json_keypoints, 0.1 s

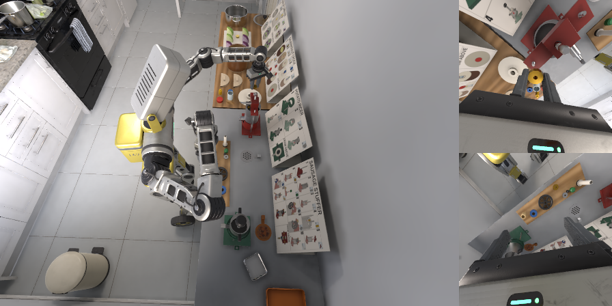R 260 -120 380, 0 0 -100, 50 87 0, 110. L 557 336 286, -1 0 -100, -93 -37 1, 28. Base. Camera 278 -566 1161, 8 47 -88, 99 -11 3
{"right": {"points": [260.2, -120.1, 500.3, 228.0, -175.9, 380.0, 292.9, -63.3, 380.6]}, "left": {"points": [557.7, 335.7, 406.2, 534.5, 326.7, 286.3, 579.3, 344.7, 286.0]}, "base": [0.0, 0.0, 0.000]}

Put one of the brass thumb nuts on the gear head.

{"right": {"points": [260.1, -120.3, 500.3, 227.8, -176.0, 380.0, 292.7, -63.4, 380.7]}, "left": {"points": [561.4, 336.6, 389.8, 552.7, 334.1, 269.7, 571.2, 341.6, 269.9]}}
